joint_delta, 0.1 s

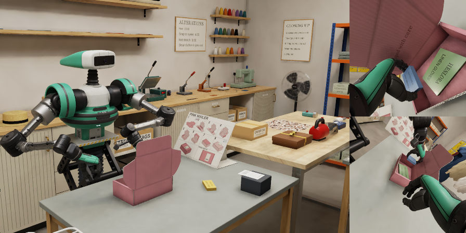R joints 13 56 -7 105 98 -80 -62, 412 -263 144, 3 13 -99, 19 97 14, 5, tips 14 36 124, 24 57 125, 6 56 125, -10 41 66, -21 39 59. L joints 71 23 -88 108 27 -104 70, 452 49 118, 0 41 -91, -100 3 1, 69, tips 15 -5 124, 24 -90 125, 6 -90 125, -10 -43 56, -22 -42 51. Torso joints 305. Base. Camera 1655 -1031 726, -68 70 -21, 72 70 1

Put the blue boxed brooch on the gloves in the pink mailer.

R501500499500500500501499t500500500i500499500m501500501r500500499l500500500 L478498483481476524509485t501483500i499510500m500507499r500500500l501501501 B500500500
